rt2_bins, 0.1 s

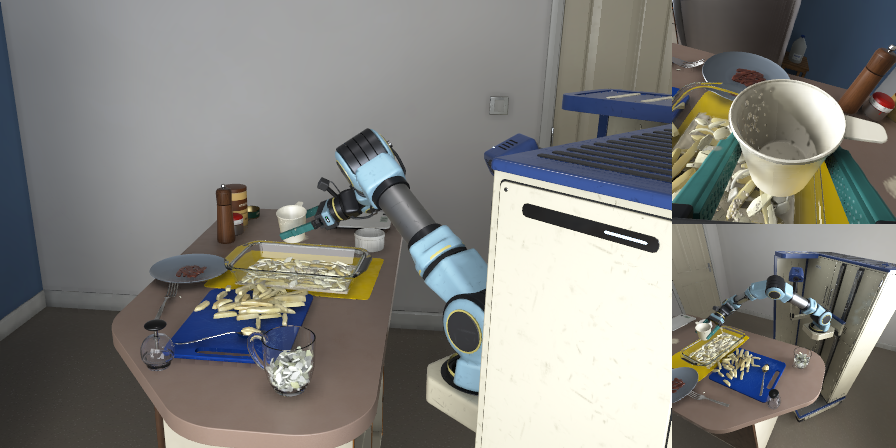R 66 -889 1075, 55 -72 -42, -72 -66 21, 70. Camera 968 529 1618, -57 -76 -30, -80 60 0

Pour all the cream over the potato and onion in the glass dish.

0 128 128 137 135 118 122 38
